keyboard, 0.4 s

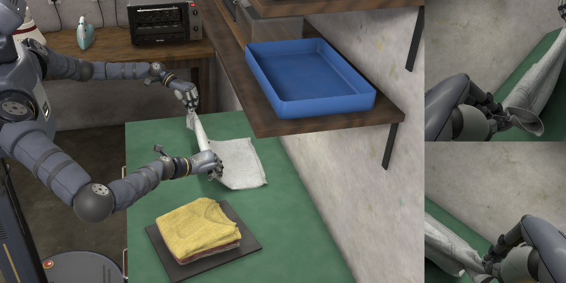R -11 917 1182, 42 83 38, 76 -54 35, 0, tips 15 37 125, 21 49 125, 7 49 126, -13 47 122, -28 49 109. L -105 918 1598, 37 87 -33, -75 49 44, 0, tips 14 -42 124, 23 -51 126, 2 -47 126, -13 -47 122, -28 -48 109. Base. Camera 1856, -1 56 83, 100 2 0

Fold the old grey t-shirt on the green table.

R> a27 f25 s6 k1 j3 L> a26 f24 s5 i3 e10 j3
